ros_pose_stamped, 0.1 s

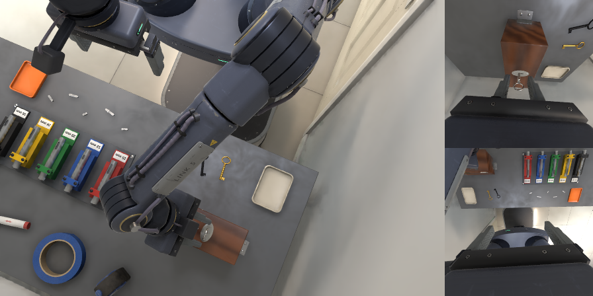R 375 -39 1201, 0 0 -100, 0 -100 0, 110. L 587 152 951, 3 50 -87, -100 7 1, 38. Camera 564 192 1716, -20 -7 -98, -34 94 0
right_pose: {position: {x: 0.3753, y: -0.0393, z: 1.2010}, orientation: {x: 1.000, y: 0.000, z: -0.001, w: 0.000}}
right_gripper: {position: 0.1100}
left_pose: {position: {x: 0.5874, y: 0.1516, z: 0.9512}, orientation: {x: -0.657, y: 0.709, z: 0.177, w: 0.186}}
left_gripper: {position: 0.0377}

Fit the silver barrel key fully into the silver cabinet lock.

right_pose: {position: {x: 0.3752, y: -0.0392, z: 1.2009}, orientation: {x: 1.000, y: 0.000, z: 0.000, w: 0.000}}
left_pose: {position: {x: 0.5873, y: 0.1480, z: 0.9755}, orientation: {x: -0.657, y: 0.709, z: 0.177, w: 0.185}}
